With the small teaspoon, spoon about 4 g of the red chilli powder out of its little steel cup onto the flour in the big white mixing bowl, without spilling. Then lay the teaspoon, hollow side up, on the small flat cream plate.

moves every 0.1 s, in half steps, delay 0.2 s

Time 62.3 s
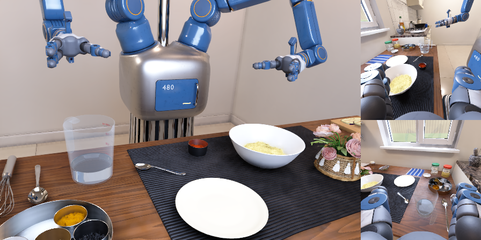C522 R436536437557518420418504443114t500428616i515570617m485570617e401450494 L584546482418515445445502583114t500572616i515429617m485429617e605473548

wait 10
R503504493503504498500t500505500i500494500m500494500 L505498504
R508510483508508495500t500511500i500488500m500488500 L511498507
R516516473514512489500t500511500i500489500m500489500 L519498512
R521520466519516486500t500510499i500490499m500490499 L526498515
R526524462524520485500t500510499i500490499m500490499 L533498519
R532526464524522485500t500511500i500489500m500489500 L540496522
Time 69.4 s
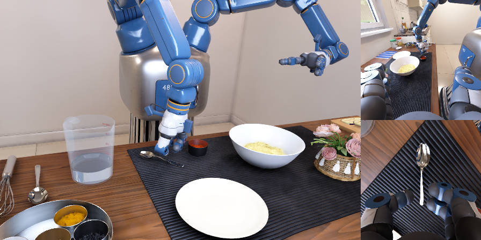C522 R499595421484599503541503591022t500477608i515521609m485521609e472484458 L613543498418515445445502583114t500572616i515429617m485429617e609481555

R500502500
R501516502497496495500
R504530502496494490500
R501530502497496492500
R501526502
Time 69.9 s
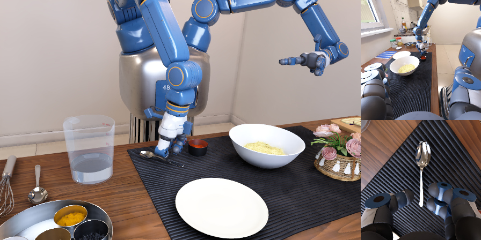C522 R499597421487599502539504592022t500477608i515521609m485521609e472485458 L613543498418515445445502583114t500572616i515429617m485429617e609481555

R500522500
R500518500
hold
hold
hold
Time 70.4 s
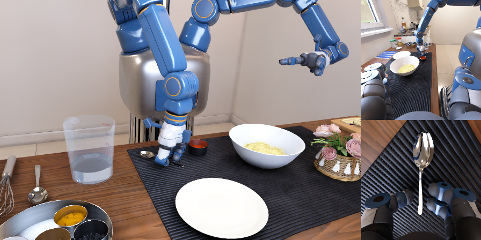C522 R500603422489599501539503592021t500477608i515521609m485521609e472489457 L613543498418515445445502583114t500572616i515429617m485429617e609481555

R498504501
Rt500502501i500497500m500498501
R498502501t500505500i500495500m500496500
R498498501i500495500
Rt500505500i500495500m500495500
Rt500505500i500495500m500495500
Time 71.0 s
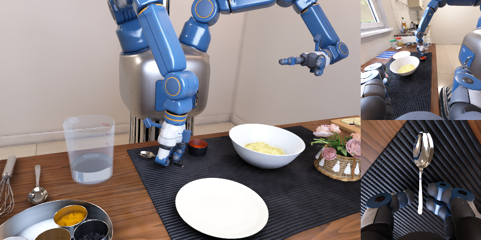C522 R500603422490599501539503592017t500479608i515519610m485520609e472489457 L613543498418515445445502583114t500572616i515429617m485429617e609481555

Rt500505500i500494501m500495500
Rt500505500i500493502m500494501
Rt500505500i500493501m500494503
Rt500505500i500494500m500494502
Rt500505500i500495499m500494500
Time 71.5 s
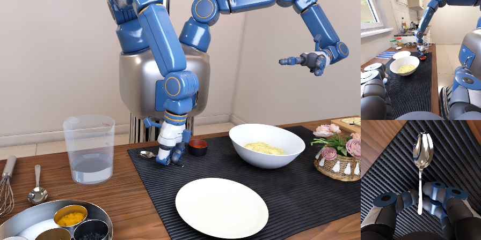C522 R500603422489599501539503592004t500486608i515512612m485513610e472489457 L613543498418515445445502583114t500572616i515429617m485429617e609481555

Rt500501499i500500499m500499499
Rt500501498i500499499m500499498
Rt500501497i500498498m500498497
Rt500502498m500497499
hold
hold
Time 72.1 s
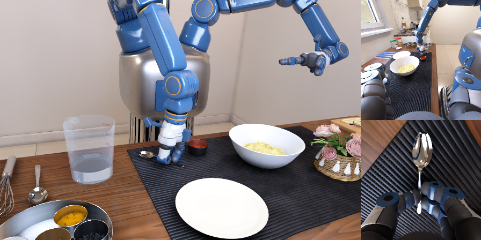C522 R500603422489599501538503592000t500489607i515509612m485510611e472489457 L613543498418515445445502583114t500572616i515429617m485429617e609481555

R497496499
R497488499
R500478500
R501470502
R501462502
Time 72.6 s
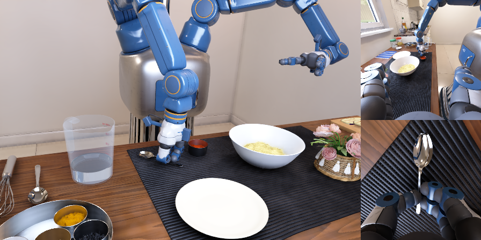C522 R499601421489599501539503592000t500489607i515508611m485509611e471488457 L613543498418515445445502583114t500572616i515429617m485429617e609481555

R501460502t500502499i500498499
R500474500m500498499
hold
Rt500503498
Ri500497498
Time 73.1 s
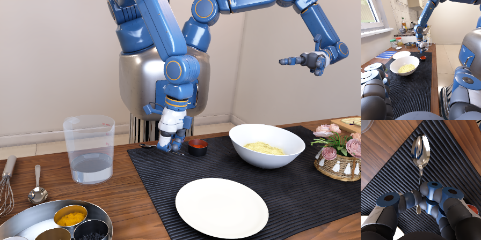C522 R500593422489599501539503592000t500490607i515508611m485508611e470481459 L613543498418515445445502583114t500572616i515429617m485429617e609481555

Rt500501499i500499499m500499500
R500496500500498500500
R502488503501486497500
R505480508500472493500t500502499i500498499
R506476510501468490500
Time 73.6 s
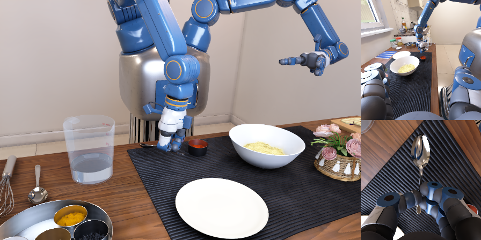C522 R500593422489599501538503592000t500490607i515508611m485508611e469481459 L613543498418515445445502583114t500572616i515429617m485429617e609481555

R506476510501468490500
R508476509501468490500m500498499
R507478507502464492500
R502486503501452494500
R499496503502436499500
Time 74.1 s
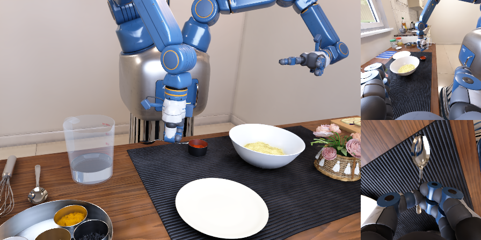C522 R502587424498600500510501599000t500490607i515508611m485508611e463476459 L613543498418515445445502583114t500572616i515429617m485429617e609481555

R500500500500418500500
R500500500500406500500e484512493
R499500503500400500500
R501500502500398500500
R498500501500398500500
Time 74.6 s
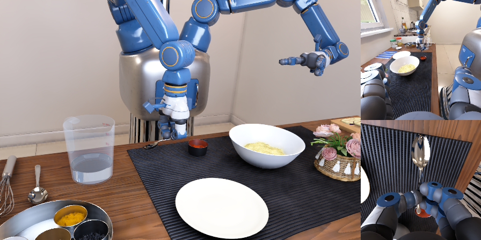C522 R502585424500600500445500584000t500490607i515507611m485508611e457477458 L613543498418515445445502583114t500572616i515429617m485429617e609481555

R500498500500400500500
R500498500500400500500
R500500500500400500500
R500500500500400500500
R500498500500402500500
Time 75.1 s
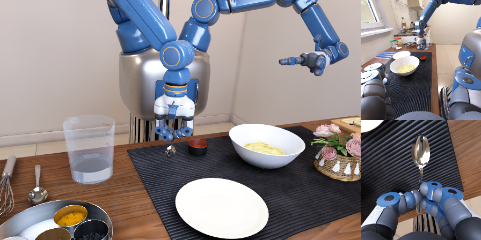C522 R502585424500600500400500502000t500490607i515507611m485507611e451482456 L613543498418515445445502583114t500572616i515429617m485429617e609481555

R498498501500412500500
R499500503500424500500
R501500502500436500500
R501500502499448498500
R503500505494458499500
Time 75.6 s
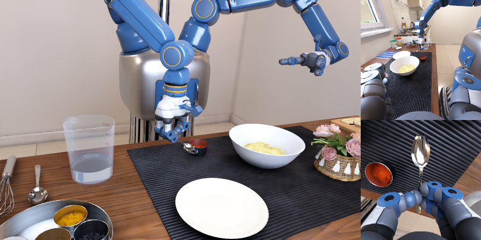C522 R502585425500600500434500425000t500490607i515507611m485507611e447486455 L613543498418515445445502583114t500572616i515429617m485429617e609481555

R508498509490464499500
R510498512487466499500
R511498514487466499500
R511500514487466499500
R510500512486466497500
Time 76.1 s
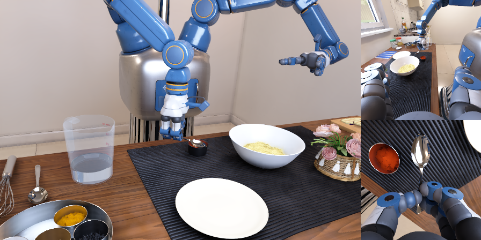C522 R503585426501600493470494405000t500490607i515507611m485507611e446485455 L613543498418515445445502583114t500572616i515429617m485429617e609481555

R509498514486466497500
R509498514487468499500
R507500507493482500500
R501500502
R498500501500500500500
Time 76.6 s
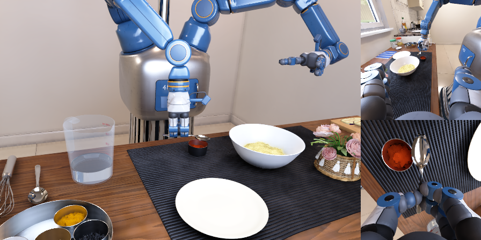C522 R506585430507598482502482402000t500490607i515507611m485507611e446481456 L613543498418515445445502583114t500572616i515429617m485429617e609481555

hold
R498496501501500502500
R497490502500500514500
R495482508499500529500
R497480511498500534500
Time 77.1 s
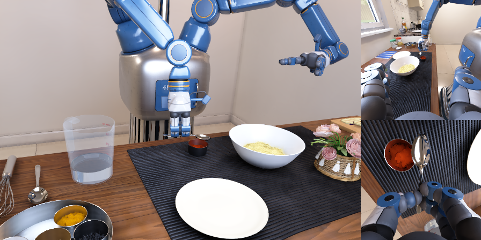C522 R506585430507598482505481402000t500490607i515507611m485507611e447481456 L613543498418515445445502583114t500572616i515429617m485429617e609481555

R499480510498500534500
R499480510499500536500
R499480510499500536500
R502482511498500534500
R505484511498500534500
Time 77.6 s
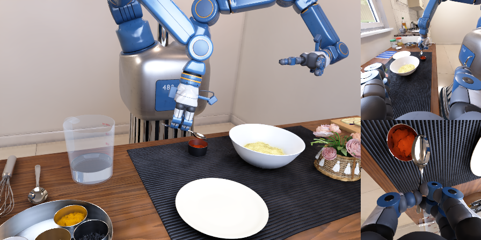C522 R506580432477595480511483402000t500490607i515507611m485507611e461479458 L613543498418515445445502583114t500572616i515429617m485429617e609481555

R506484510496500535500
R506486510496500535500
R506488510499500536500
R509488511499500536500
R511490510498500534500
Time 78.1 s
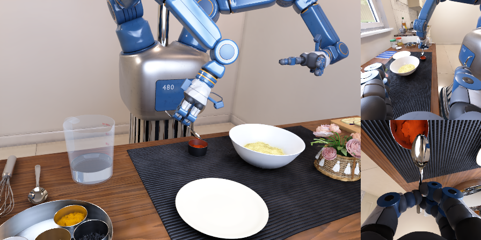C522 R507576435447582478516485402000t500490607i515507611m485507611e478482461 L613543498418515445445502583114t500572616i515429617m485429617e609481555

R511492510498500534500
R512494511498500534500
R512498511497500533500
R509510506498500520500
R506526501
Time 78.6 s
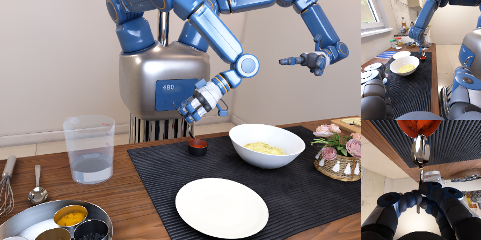C522 R510573438423559478520490403000t500490607i515507611m485507611e494492467 L613543498418515445445502583114t500572616i515429617m485429617e609481555

R503530501
R504530502
R504528502500500496500
R503528501501498490500
R494522499502498480500
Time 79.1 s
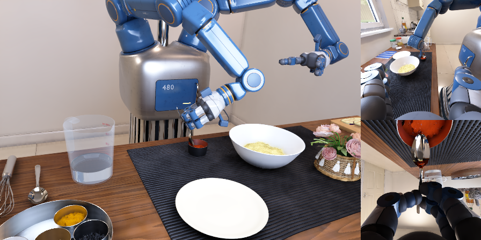C522 R512579439418552478521491403000t500490607i515507611m485507611e500502470 L613543498418515445445502583114t500572616i515429617m485429617e609481555

R490516499501500471500
R490514499502502466500
R491516501503500463500
R493516500501500464500
R493516500502500466500
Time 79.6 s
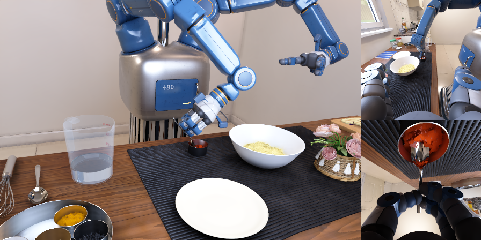C522 R511585438430568478519488403000t500490607i515507611m485508612e492497465 L613543498418515445445502583114t500572616i515429617m485429617e609481555

R494518501502500466500
R494518501502500466500
R493516500502500466500
R487512499501500468500
R486510500501500468500
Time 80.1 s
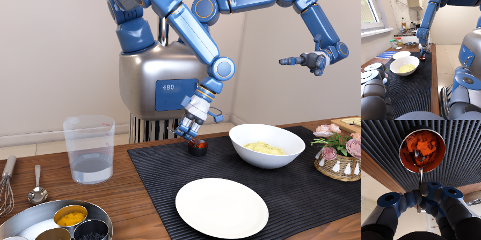C522 R509590439457588479515484402000t500490607i515507611m485508612e477489459 L613543498418515445445502583114t500572616i515429617m485429617e609481555

R488508500501500468500
R490506499502500470500
R490506499501500468500
R493508500501500468500
R494508501501500468500
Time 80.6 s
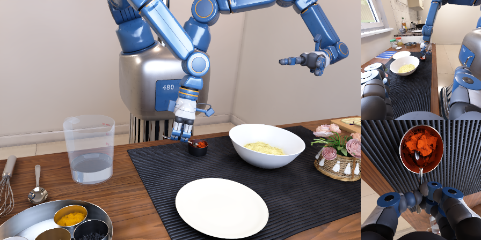C522 R506593438486597480509482402000t500490607i515507611m485507611e460484456 L613543498418515445445502583114t500572616i515429617m485429617e609481555

R496504500502500470500
R496502500502500473500
R494496499501500476500
R494492499502500477500
R497494502500500486500
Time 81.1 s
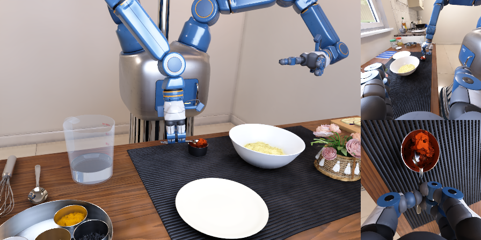C522 R504595438514597482504481402000t500490607i515507611m485507611e446484455 L613543498418515445445502583114t500572616i515429617m485429617e609481555

R498496501500500496500
hold
hold
hold
hold
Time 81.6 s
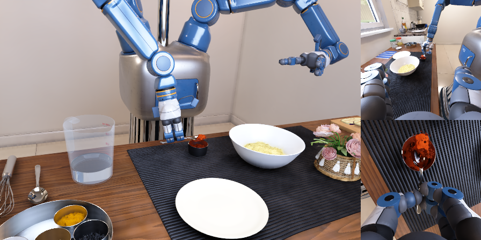C522 R504593438525595482502481402000t500490607i515507611m485507611e439484456 L613543498418515445445502583114t500572616i515429617m485429617e609481555

hold
R508494497
R517486497500498500500
R527478495500494500500
R537470491500492500500e520486502
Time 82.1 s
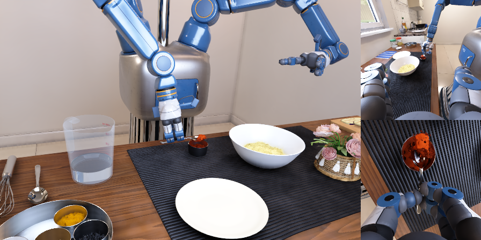C522 R504593438524595482502481402000t500490607i515507611m485507611e440483456 L613543498418515445445502583114t500572616i515429617m485429617e609481555

R543464490500494500500e523488502
R547462489500492500500e525488503
R552462489498490501500e527492502
R554464488498490501500
R560472486500490500500
